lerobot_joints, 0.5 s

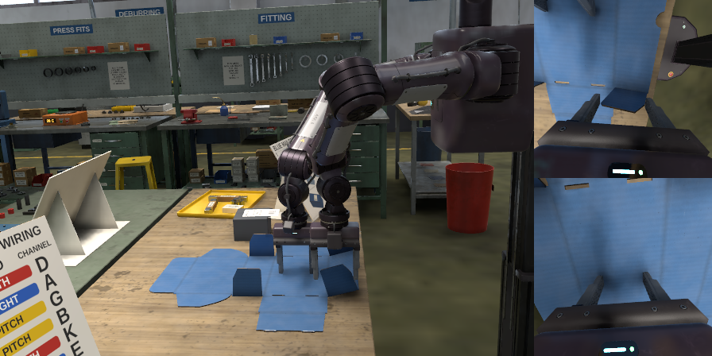R joints 83 0 -129 68 -52 7 73, 480 -7 15, 0 0 -100, 100 1 0, 70. L joints 90 32 -126 109 -56 -11 74, 373 138 64, -1 0 -100, -100 0 1, 81. Torso joints 897. Base. Camera 349 1326 575, 14 -96 -23, -99 -14 -5
{"right_j1.pos": 83.5, "right_j2.pos": -0.5, "right_j3.pos": -128.6, "right_j4.pos": 68.2, "right_j5.pos": -51.6, "right_j6.pos": 7.1, "right_j7.pos": 72.8, "right_grip.pos": 64, "left_j1.pos": 90.1, "left_j2.pos": 32.4, "left_j3.pos": -125.6, "left_j4.pos": 109.4, "left_j5.pos": -56.1, "left_j6.pos": -10.8, "left_j7.pos": 73.8, "left_grip.pos": 74, "t1.pos": 897.0, "forward.pos": 0.0, "left.pos": 0.0, "turn_left.pos": 0.0}

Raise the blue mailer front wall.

{"right_j1.pos": 81.1, "right_j2.pos": -1.3, "right_j3.pos": -129.7, "right_j4.pos": 66.0, "right_j5.pos": -50.1, "right_j6.pos": 6.6, "right_j7.pos": 72.3, "right_grip.pos": 64, "left_j1.pos": 93.2, "left_j2.pos": 31.4, "left_j3.pos": -123.8, "left_j4.pos": 104.7, "left_j5.pos": -58.0, "left_j6.pos": -5.4, "left_j7.pos": 71.4, "left_grip.pos": 73, "t1.pos": 898.9, "forward.pos": 0.0, "left.pos": 0.0, "turn_left.pos": 0.0}
